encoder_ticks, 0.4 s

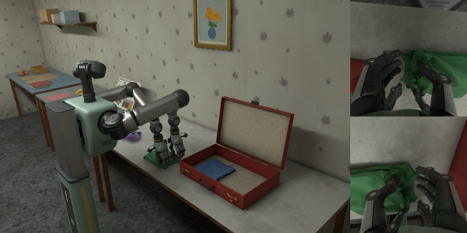R joints 109 25 -127 104 -64 12 -104, 495 -173 43, -6 -9 -99, -1 -100 9, 34, tips 0 -26 145, 23 25 147, 0 25 147, -23 25 147. L joints 101 -15 -109 94 -64 3 109, 382 -175 44, 6 -10 -99, 2 100 -10, 32, tips 0 26 145, 23 -24 147, 0 -24 147, -23 -25 147. Torso joints 688. Base. Camera -542 -1434 949, 59 72 -36, 75 -65 -6
3293,2328,600,3237,1320,2187,868,34,0,-26,145,23,25,147,0,25,147,-23,25,147,3194,1882,810,3123,1324,2086,3285,32,0,26,145,23,-24,147,0,-24,147,-23,-25,147,688,0,0,2048

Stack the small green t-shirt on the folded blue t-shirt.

3318,2346,605,3254,1306,2202,863,40,0,-29,145,23,28,147,0,28,147,-23,28,147,3212,1876,832,3113,1308,2107,3284,41,0,30,145,23,-28,147,0,-28,147,-23,-28,147,688,0,0,2048
